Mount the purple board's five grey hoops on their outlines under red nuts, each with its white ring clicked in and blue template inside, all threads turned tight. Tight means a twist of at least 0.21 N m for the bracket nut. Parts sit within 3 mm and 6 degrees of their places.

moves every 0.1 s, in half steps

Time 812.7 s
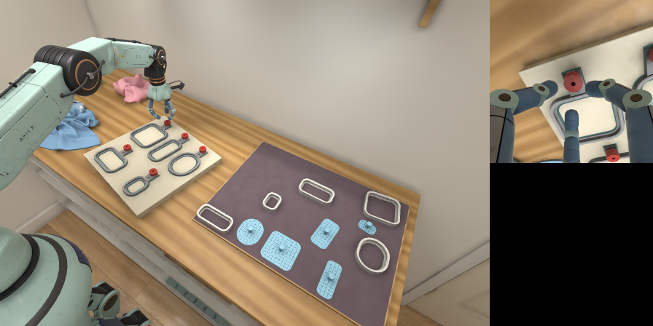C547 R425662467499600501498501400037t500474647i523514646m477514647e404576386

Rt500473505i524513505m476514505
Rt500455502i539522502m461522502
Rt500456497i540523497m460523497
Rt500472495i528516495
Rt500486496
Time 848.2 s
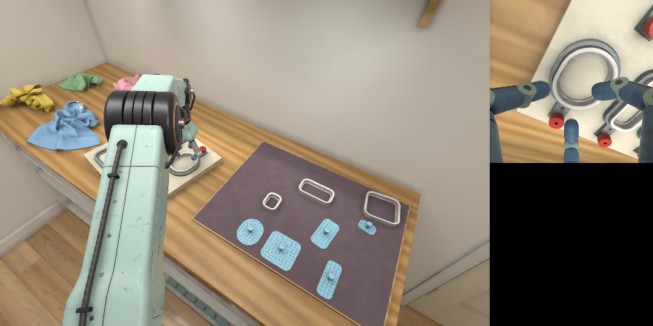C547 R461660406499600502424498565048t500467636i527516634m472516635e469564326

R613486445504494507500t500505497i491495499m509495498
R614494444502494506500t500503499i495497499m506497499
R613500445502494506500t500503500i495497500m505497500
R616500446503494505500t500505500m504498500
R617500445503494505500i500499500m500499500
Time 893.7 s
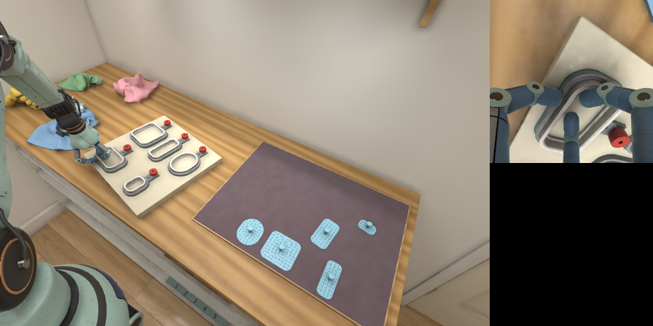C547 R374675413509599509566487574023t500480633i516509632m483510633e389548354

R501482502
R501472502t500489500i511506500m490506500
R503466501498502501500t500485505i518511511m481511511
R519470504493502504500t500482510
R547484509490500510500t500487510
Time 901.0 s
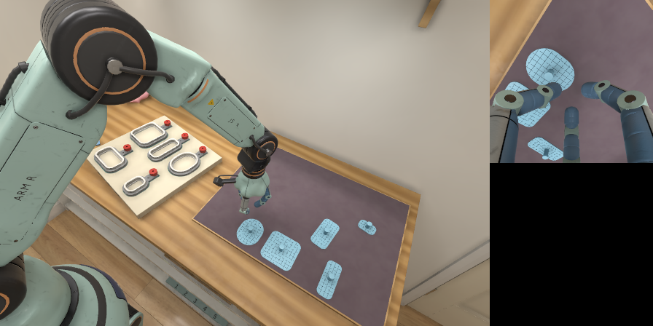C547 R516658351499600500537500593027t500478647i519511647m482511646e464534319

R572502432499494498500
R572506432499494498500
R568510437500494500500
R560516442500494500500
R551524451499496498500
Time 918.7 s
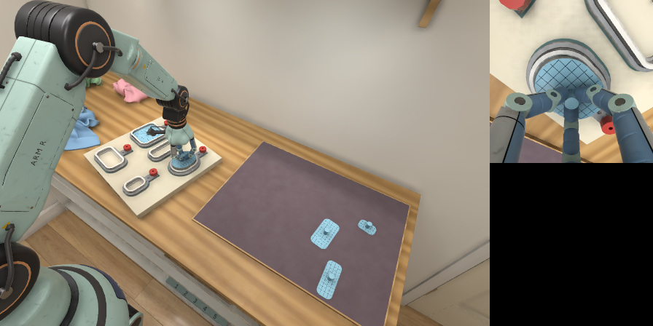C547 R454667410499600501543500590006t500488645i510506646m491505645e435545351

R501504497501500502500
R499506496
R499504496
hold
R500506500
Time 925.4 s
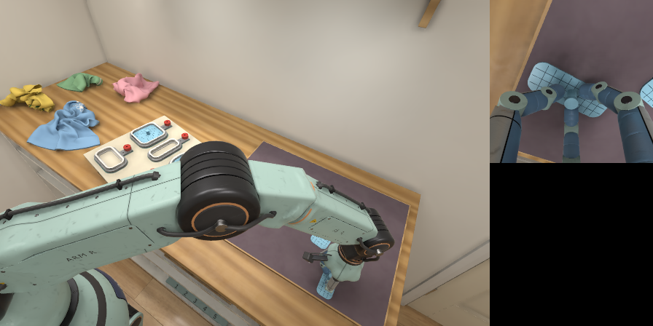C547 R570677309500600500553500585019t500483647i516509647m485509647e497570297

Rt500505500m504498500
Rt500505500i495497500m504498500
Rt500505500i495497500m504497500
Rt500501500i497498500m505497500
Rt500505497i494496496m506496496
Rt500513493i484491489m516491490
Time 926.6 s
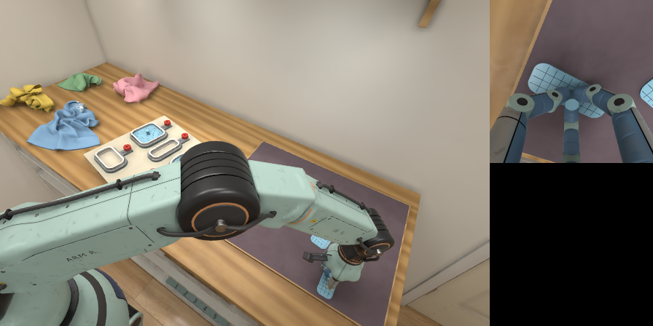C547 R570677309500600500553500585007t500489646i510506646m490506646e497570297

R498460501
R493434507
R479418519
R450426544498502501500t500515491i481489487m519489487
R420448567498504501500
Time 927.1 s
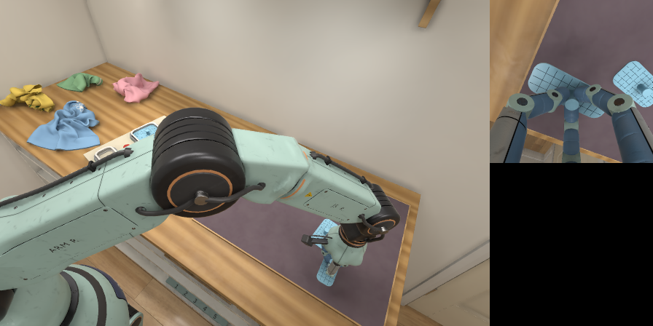C547 R565660314500600500553500585007t500489646i510506646m490506646e491556299

R402472581t500517490i478488485m521488485
R400490585500504500500t500518489i476486482m523487483
R400498585501504502500t500519488i475485481m524486481
R399498586501504502500
R399498583i475486481
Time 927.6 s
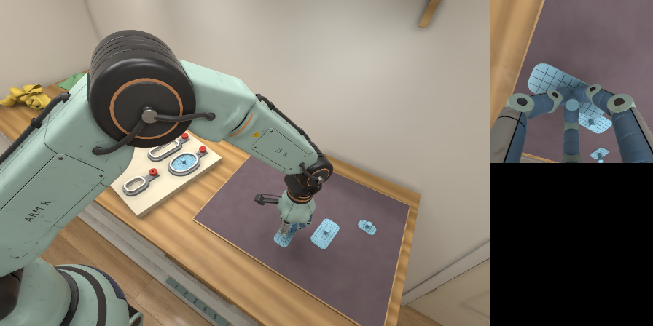C547 R538656337501600500556499583006t500490646i510506646m490506646e475540311

R397500584499504503500
R399500586499504503500
R400500585501504502500
R399500583
R399500583501502502500
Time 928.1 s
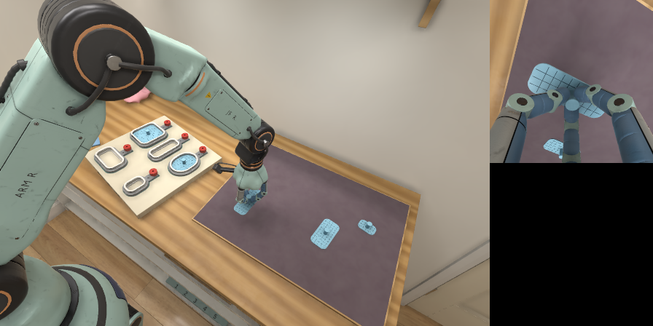C547 R510656360501600500559500581006t500490646i510506646m490506646e461534322

R399500586501504502500
R400500585501504502500
R400500585501504502500
R400500585
R400500585501504502500
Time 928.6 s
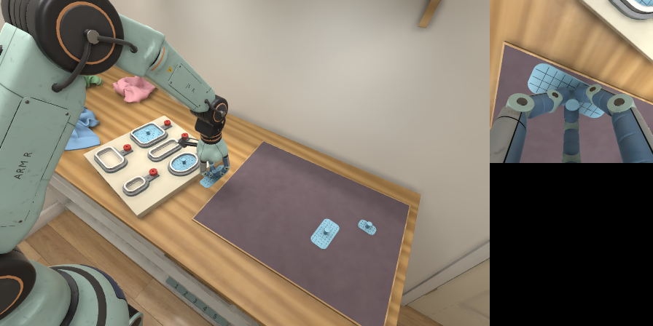C547 R482656384500600500562500579006t500490646i510506646m490506646e447533334

R402500583
R399500583501504502500
R399500583
R400502585500504500500
R399502586
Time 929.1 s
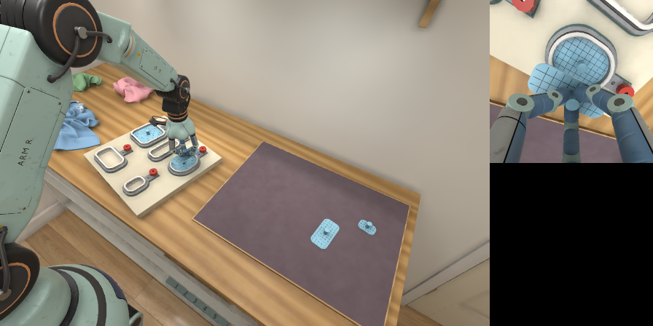C547 R454656407501600499565500576006t500490646i510506646m490506646e434538345

R400506585501504502500t500517490i477487483m522487484
R404514580t500515491i479488485m520488486
R423532564503502501500t500517490i477487483m522487484
R445548547503502501500t500519489i475486481m524486482
R472546524
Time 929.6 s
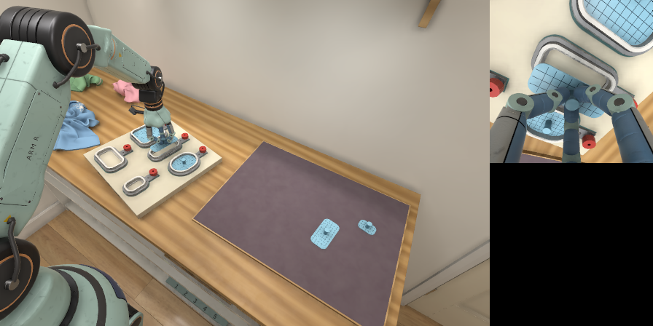C547 R432663426500600500567500574006t500490646i510506646m490506646e423550357

R492536506
R502520499t500517490i478487484m521488485
R502506499t500513493i482490488m517490489
hold
hold
hold
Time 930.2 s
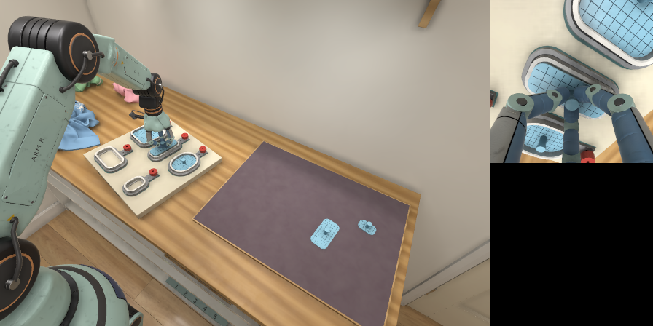C547 R430668427500600500567500574007t500489646i510506646m490506646e423553359

R503498501501502502500
hold
hold
R500508500
R500516500
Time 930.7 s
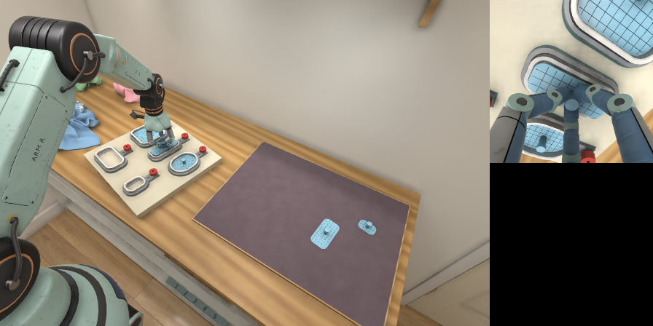C547 R431668427499600501568500574007t500489646i510506646m490506646e423553359

R500518500
R500514500
R500508500
hold
hold
Rt500510495i486492492m513492492
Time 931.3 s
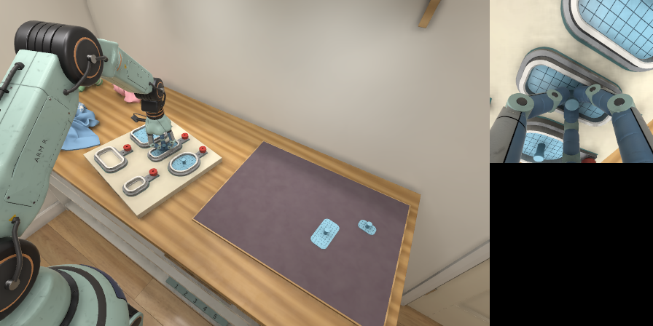C547 R431671427499600501568500574007t500489646i510506646m490506646e423555360

Rt500504499i495497498m505497498
Rt500499500i501501500m499501500
Rt500497500i503502500m497502500
Rt500495499i504502499m496502499
Rt500491500i507504500m493504500
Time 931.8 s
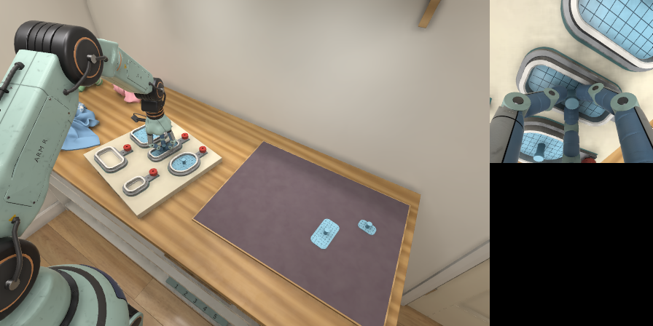C547 R431671427499600501568500574015t500485646i514508646m486508646e423555360

Rt500493500m495503500
hold
R500496500m495502501
R500482500i505502501m495502502
R503464501t500499500i507503501m493503502
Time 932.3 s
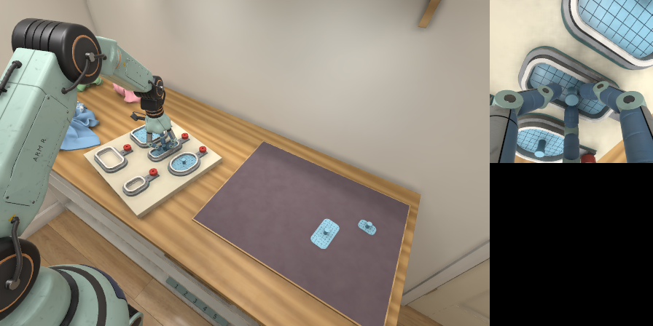C547 R431668427499600501568500574026t500479646i518510646m482511646e423554360

R514444493i503501501m497501501
R531430481i501500500m499500500
R565442463500502500500i499500500m501499500
R596468445499504498500
R608486439499506498500i499500500m501500500
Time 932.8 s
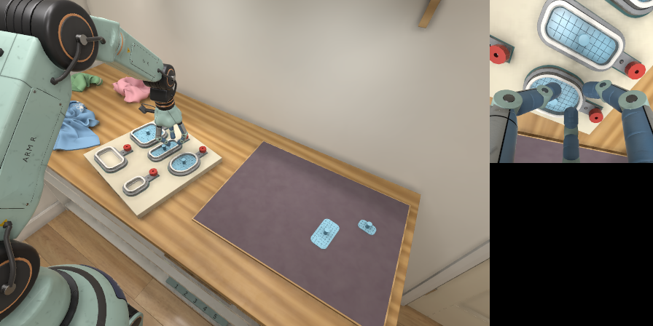C547 R447655418500600501569499572029t500478646i520511647m480511647e429542351

R612494436498506501500
R612500436498506501500
R612500436499506498500
R612500436499504498500
R612500436499504498500
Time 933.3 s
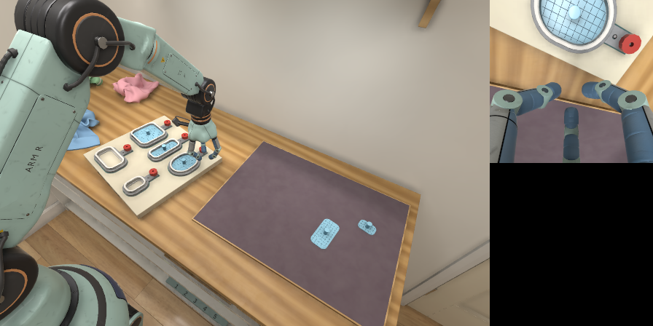C547 R478655400499600501573500569028t500478646i519511647m481511647e444539342

R612500436499506498500
R610500438499506498500
R612500436499506498500
R612500436
R610502438499504498500
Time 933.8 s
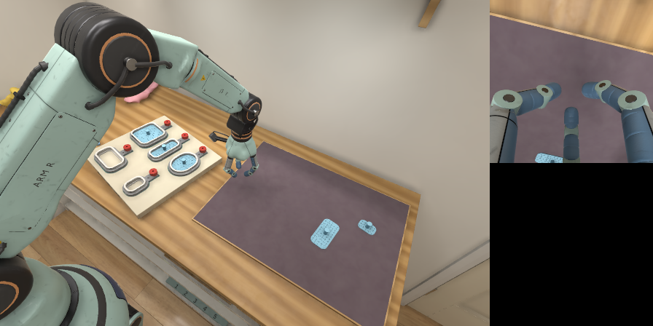C547 R509655382500600501576500565028t500478646i519511647m481511647e459541333

R610502438499506498500
R610500438500506500500
R612500436500506500500
R612502436499504498500
R612502436499504498500
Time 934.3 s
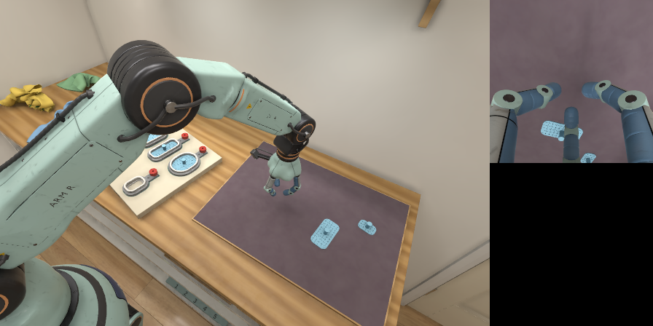C547 R539655364499600501579500561028t500478646i519511647m481511647e475549325

R612502436499506498500
R609504436499506498500
R609510436499506498500
R605522441
R584540453499504498500
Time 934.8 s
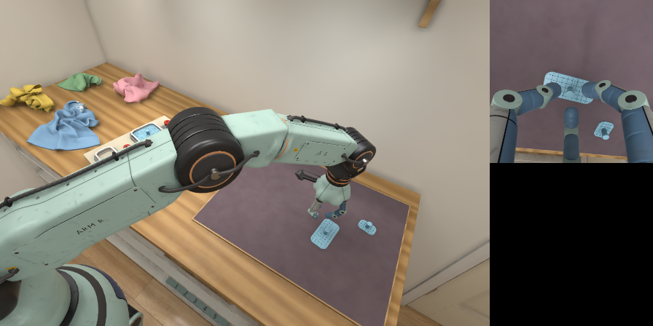C547 R568658347499600500582501558028t500478646i519511647m481511647e491569316

R558552468
R532548483
R511536495
R502518499
R500506500
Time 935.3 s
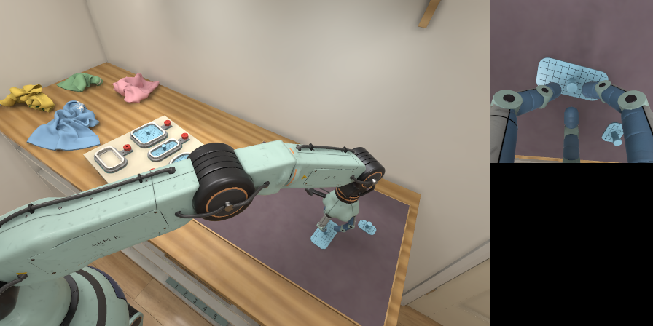C547 R574668343500600500582500557028t500478646i519511647m481511647e496585313

hold
hold
R503514501
R503528501502502499500
R503534501
R503530501500500500500
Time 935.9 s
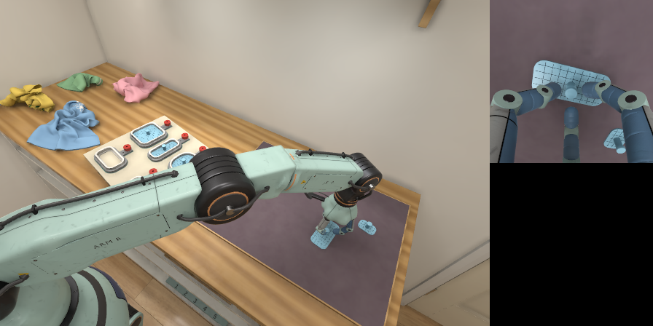C547 R575673344500600500583500556028t500478646i519511647m481511647e496589313

R500526500
R498518501
R500508500
hold
hold
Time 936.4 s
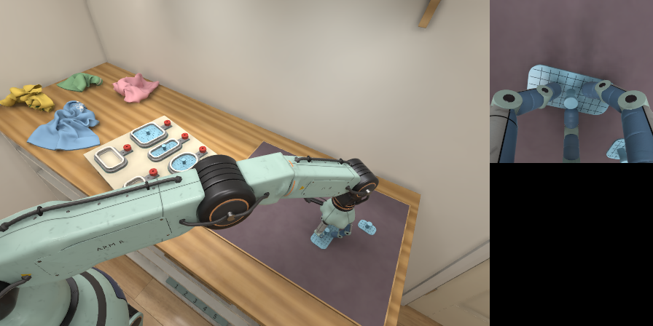C547 R575677344500600500583500556028t500478646i519511647m481511647e497592313

Rt500504500i496497500m505497500
hold
Rt500504500i496497500m505497500
Rt500504501i495497500m505497500
Rt500504500i495498500m505497500
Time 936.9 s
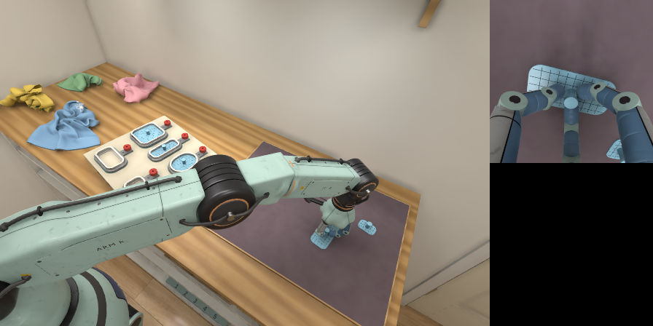C547 R575677344500600500583500556016t500483647i514508647m487508647e497592313

Rt500505500i495498500m505497500
Rt500506500i495497500m505497500
Rt500503500i495497500
Rt500507496i490494494m510494494
Rt500515491i481489486m520488485
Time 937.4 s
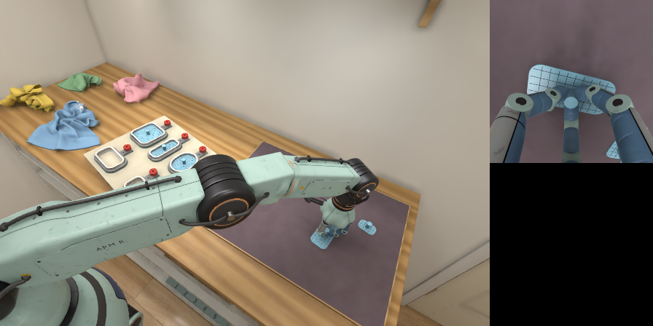C547 R575677344500600500583500556008t500487647i510506647m490505647e497592313

Rt500521486i474485478m527485477
Ri475486480m526486479
Rt500520488m525486481
hold
Rt500519489
R500498500
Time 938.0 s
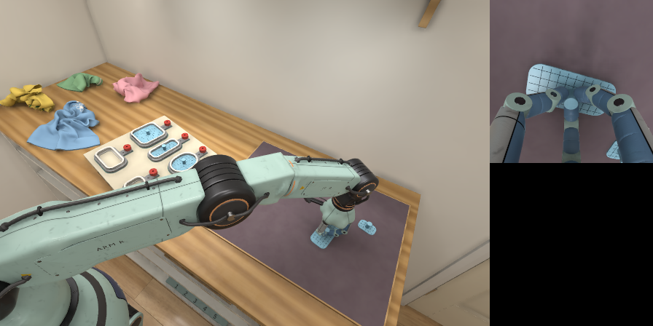C547 R575677344500600500583500556006t500488646i510506646m491505646e497592313

R500484500
R498464501
R492436503500498500500
R480418509500494500500
R446424527500486500500
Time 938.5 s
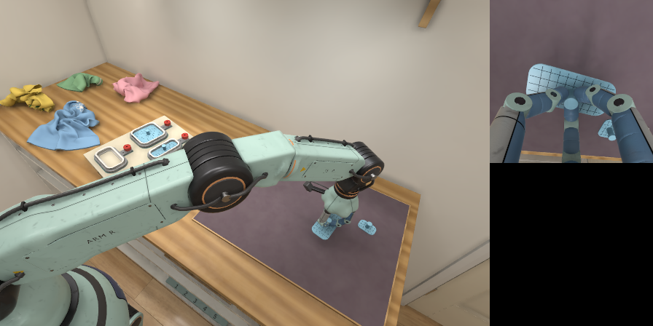C547 R572662345500600500581499559006t500488646i510506646m491505646e495580314

R411444543500478500500
R391468550498474501500
R385486551499472503500
R383496552499472503500
R385498551501472502500
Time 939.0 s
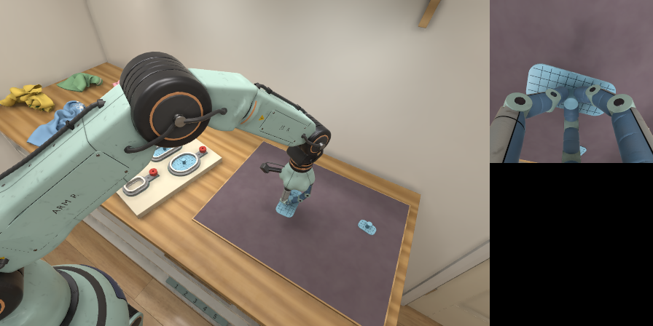C547 R541656359501600500563499578006t500488646i510506646m491505646e479551321

R383500552501472502500
R384500554498472501500
R383500555498472501500
R384498554501472502500
R385498551501472502500
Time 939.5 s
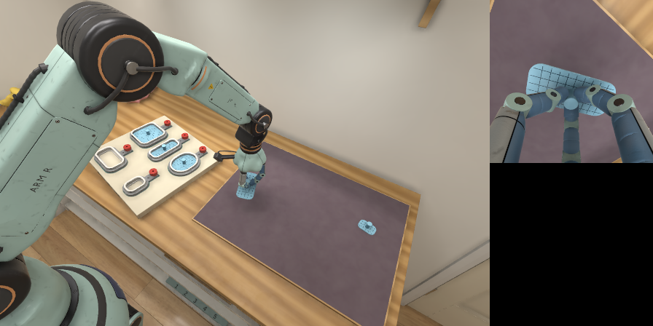C547 R509656374501600501540499592006t500488646i510506646m491505646e462539328

R383500552499472503500
R382500551499470503500
R384500550501472502500
R383498548500472500500
R382500546500472500500
